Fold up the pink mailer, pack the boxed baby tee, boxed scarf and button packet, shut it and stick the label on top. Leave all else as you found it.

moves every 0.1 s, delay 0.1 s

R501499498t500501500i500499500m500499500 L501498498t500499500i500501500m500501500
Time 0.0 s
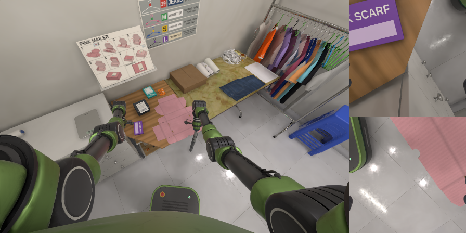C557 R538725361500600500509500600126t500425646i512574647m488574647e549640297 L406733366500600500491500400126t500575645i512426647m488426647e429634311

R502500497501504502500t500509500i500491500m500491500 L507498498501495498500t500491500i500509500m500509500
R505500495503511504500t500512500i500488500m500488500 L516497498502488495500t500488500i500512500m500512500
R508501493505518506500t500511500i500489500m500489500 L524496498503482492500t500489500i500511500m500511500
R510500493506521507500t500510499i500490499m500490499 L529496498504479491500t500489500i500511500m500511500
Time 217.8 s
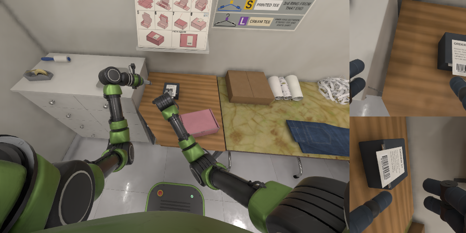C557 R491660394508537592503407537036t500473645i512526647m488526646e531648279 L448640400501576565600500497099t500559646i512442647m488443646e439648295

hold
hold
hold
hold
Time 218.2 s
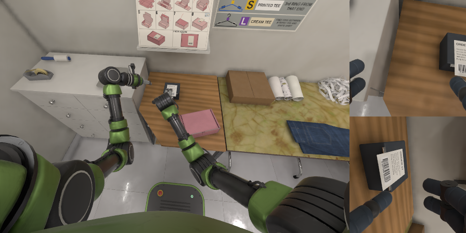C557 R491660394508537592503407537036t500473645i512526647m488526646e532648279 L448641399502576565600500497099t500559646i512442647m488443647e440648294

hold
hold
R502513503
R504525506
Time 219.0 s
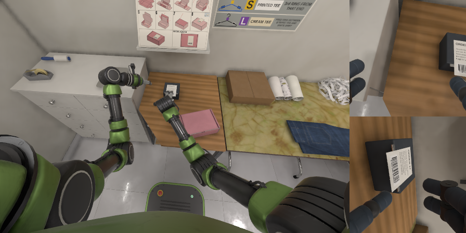C557 R492667396508537592503407537036t500473645i512526647m488526646e533648278 L448641399502576564600500497099t500559646i512442647m488443646e440648294

hold
hold
R500513506507501500500t500504500i500495500m500495500
R499528513514501499500
R499539519519502498500t500504500i500495500
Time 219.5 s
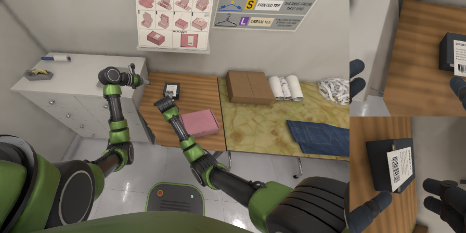C557 R492669397508534594503406534032t500475645i512524647m488524646e533649278 L448641400502576565600500497099t500559646i512442647m488443646e440648294

R499537522520501498500t500504500i500496500m500496500
R499528523514500499500t500502500m500498500
R500518524t500502500m500498500
R502509526t500502499i500497499m500498499
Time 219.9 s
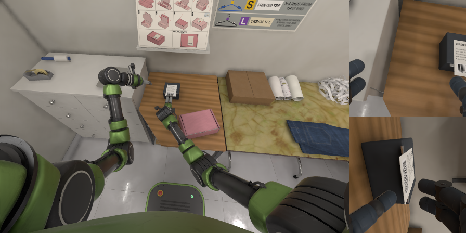C557 R492680404510516598501401516024t500479645i512520647m488520646e532648278 L448641399502576564600500497099t500559646i512442647m488443647e440648294

R503505526501500500500t500506498i500495498m500495498
R503502518t500501500i500499500m500499500
R502500509t500503499i500497499m500497499
Rt500497501i500503501m500502501
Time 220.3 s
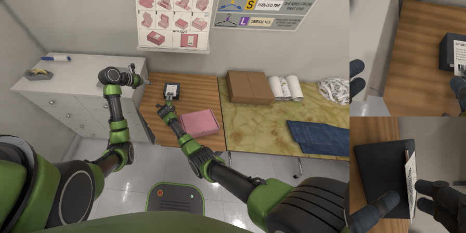C557 R492683412510514599501401514018t500482644i512517646m488517645e530643286 L448641399502576564600500497099t500559646i512442647m488443647e440648294

Rt500501501i500498501m500498501
Rt500502501i500497501m500498501
Rt500503501m500497501
Rt500504500i500495500m500496500
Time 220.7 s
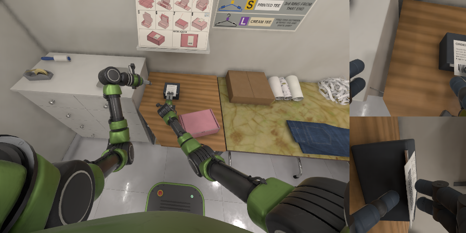C557 R493683413510514599501401514016t500483645i512515647m488516646e530643286 L448641399502576565600500497099t500559646i512442647m488443646e440648294

Rt500504500i500495500m500495500
Rt500504500i500495500m500495500
Rt500504500i500495500m500495500
Rt500504500i500495500m500495500
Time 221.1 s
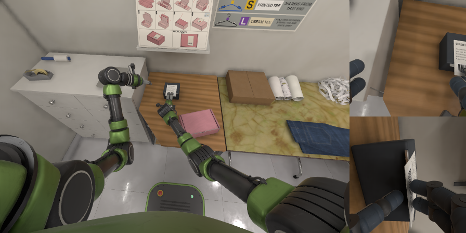C557 R493683413510514598501401514006t500487645i512510647m488511647e530643286 L448641399502576564600500497099t500559646i512442647m488443646e440648294

Rt500504500i500499500m500495500
Rt500504501m500499500
Rt500504500
Rt500500499i500497499m500497499
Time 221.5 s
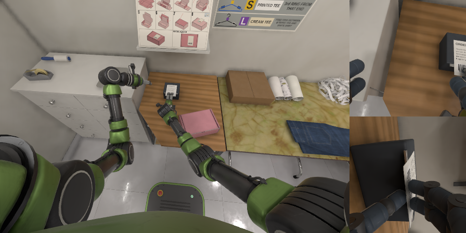C557 R493682413510514599501401514000t500492646i512509647m488509647e530643286 L448641400502576565600500497099t500559646i512442647m488443647e440648294

Rt500503498i500494498m500494498
Rt500506496i500491496m500491496
Rt500508496i500490496m500490496
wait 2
R500494495499500500500 L511501495498499500500t500497500i500504500m500505500
R500487492498500501500 L522504492495498499500t500489500i500512500m500512500
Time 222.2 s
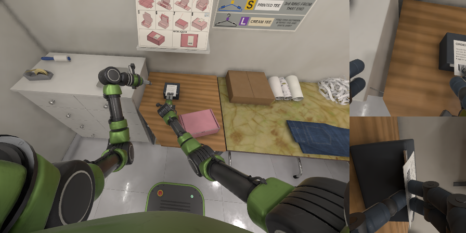C557 R493682413510514599501401514000t500493644i512507647m488507647e530643286 L448641399502576564600500498099t500559646i512442647m488443647e440648294

R499481488497500501500 L530506489493497499500m500512500
R499477484496500501500 L532506487492497499500t500489500i500512500m500512500
R498470482496500500500 L532507486492497499500t500489500i500512500m500512500
R498467481495500500500 L533508487492497499500t500489500i500512500m500512500
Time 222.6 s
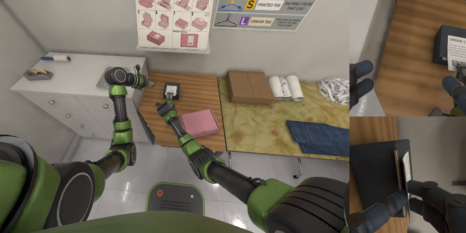C557 R492676409510517598502402517000t500493644i512506646m488506646e531645283 L457643396500581558600499501074t500547646i512455647m488456646e444649293

R498465479495500500500 L532508489492497499500t500489500i500512500m500512500
R502465477495499501500 L533508489492497499500t500488500i500512500m500512500
R517472470496497501500 L532507488492497499500t500488500i500512500m500512500
R534479463498494500500 L533507487492497499500t500487500i500512500m500512500
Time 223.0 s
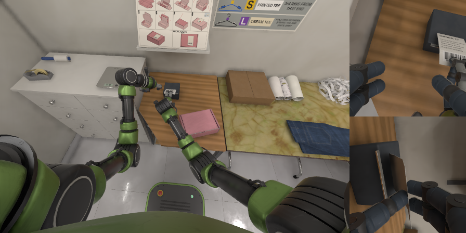C557 R492665402509524597502403523000t500493644i512506646m488506646e533648278 L468646392500586550600498505047t500533646i512469647m488470647e449649293

R548487458499492500500 L533507487492497499500t500497500i500501500m500501500
R553489455500491500500 L533507488492497499500t500491497i500507498m500507498
R555492455500491500500 L532508488492497499500t500496500i500504500m500503500
R554494455500491500500 L532508489492497499500t500490497i500508498m500507498
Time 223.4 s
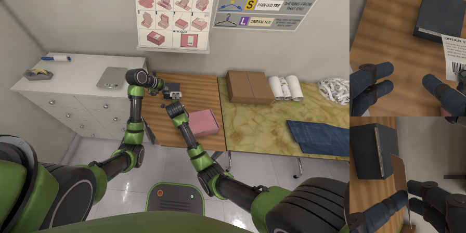C557 R506661389500525597500403525000t500493644i512506646m488506646e545656263 L479649388499591542600497508029t500523645i512477646m488478646e453649294

R554497455499491500500 L531508488492497499500t500482493i500514496m500513496
R554499455499490500500 L531507488492497499500t500498500i500502500m500501500
R554501454499490500500 L531507488492497499500t500492498i500507499m500507499
R554504454500491499500 L532508488492498498500t500510505i500494503m500494503
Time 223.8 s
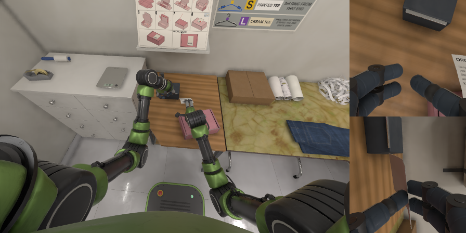C557 R524660374489527596497404527000t500493644i512506646m488506646e555660246 L489652385498594533599498512009t500512642i512486644m488486644e457648294

R553505455500491499500 L532508488492498498500t500507503
R550506457500492500500 L531508488492497499500
R535504470500494500500 L531508489492497499500
R518502483 L531508489492497499500
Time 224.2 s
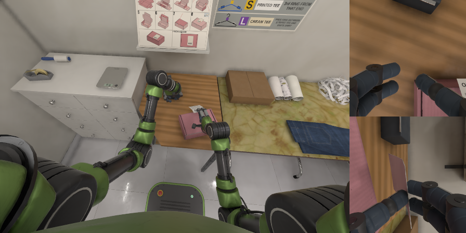C557 R541662359479527594494404527000t500493644i512506646m488506646e556659229 L500655381499597524599498516021t500519645i512482647m488482646e461647295

R505500495 L531508489492497498500
L531508489492497499500
L530508488492497499500
L531508488492497499500
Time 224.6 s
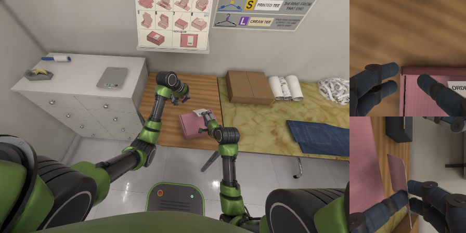C557 R544662357477527593493404527000t500493644i512506646m488506646e556659228 L510658377499599514598498519022t500520646i512481647m488481647e466645296

L531508488493497498500
L529508489493497498500
Rt500509496i500493497 L520505491495498499500
L510502495
